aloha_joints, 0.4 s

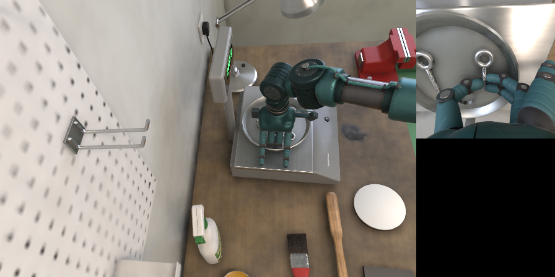R joints 27 31 80 0 69 -112, 574 -276 114, 0 0 -100, 7 100 0, 3, tips 0 -13 128, 35 101 131, 12 8 131, -12 7 130, -35 101 131. Camera 609 268 985, 17 -52 -84, -99 -9 -14
[0.463, 0.547, 1.393, -0.003, 1.201, -1.956, 0.02, 0.000, -0.013, 0.128, 0.035, 0.101, 0.131, 0.012, 0.008, 0.131, -0.012, 0.007, 0.130, -0.035, 0.101, 0.131]

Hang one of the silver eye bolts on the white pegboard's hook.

[0.463, 0.543, 1.381, -0.003, 1.217, -1.956, 0.00, 0.000, -0.009, 0.126, 0.035, 0.093, 0.138, 0.012, 0.006, 0.129, -0.012, 0.004, 0.129, -0.035, 0.093, 0.138]
